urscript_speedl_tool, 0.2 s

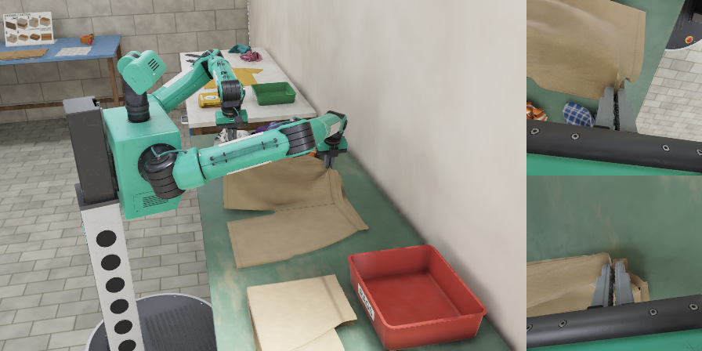R 230 847 1774, -4 95 29, 99 -1 17, 4. L -133 715 1712, -3 98 18, -99 0 -16, 3. Base. Camera 968, -1 45 89, 100 3 0

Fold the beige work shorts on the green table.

speedl(in_tool([0.013, -0.001, 0.005, 0.00, -0.02, 0.00]), a=5) # right
rq_move(255) # right
speedl(in_tool([-0.015, 0.001, 0.004, 0.00, 0.02, 0.00]), a=5) # left
rq_move(252) # left
set_base([-0.018, -0.069, 0.00])
